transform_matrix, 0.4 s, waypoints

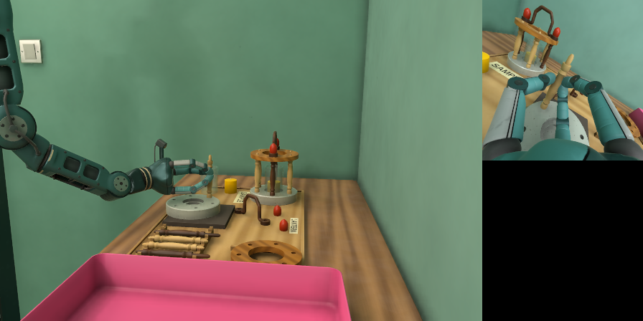R 377 350 113, 88 47 2, 47 -88 -2, 6, tips 0 -22 152, 5 3 151, -5 3 151. Base. Camera 849 -670 387, -34 92 -21, 94 35 1
matrix: -0.008 0.473 0.881 0.377 -0.031 -0.881 0.472 0.350 0.999 -0.023 0.022 0.113; gripper: 0.006; thumb: 0.000 -0.022 0.152; index: 0.005 0.003 0.151; middle: -0.005 0.003 0.151
base: 0.000 0.000 0.000

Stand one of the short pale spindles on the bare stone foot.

matrix: 0.018 0.468 0.884 0.376 -0.002 -0.884 0.468 0.347 1.000 -0.010 -0.015 0.113; gripper: 0.000; thumb: 0.000 -0.019 0.150; index: 0.002 0.001 0.148; middle: 0.000 0.000 0.149
